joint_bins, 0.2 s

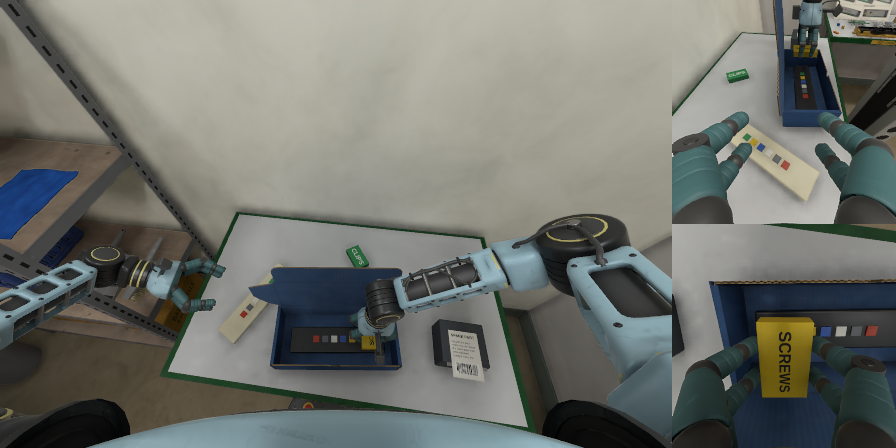R joints 69 28 -123 108 54 -59 7, 297 -91 116, 0 0 -100, 1 100 0, 44, tips 19 -29 131, 19 31 131, -19 31 131, -19 -30 131. L joints 16 70 -48 79 139 -69 -27, 374 306 219, 0 -85 -53, -100 0 0, 67, tips 19 41 131, 19 -42 131, -19 -43 131, -19 42 131. Torso joints 925. Base. Head 0 53. Camera 127 2 817, 60 0 -80, 0 -100 0

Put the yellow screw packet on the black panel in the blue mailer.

114 120 126 106 122 139 125 67 128 128 128 128 128 128 128 128 128 128 128 128 128 128 128 128 128 128 128 105 128 123 128 128 132 128 128 132 128 128 124 128 128 128 128 128 128 128
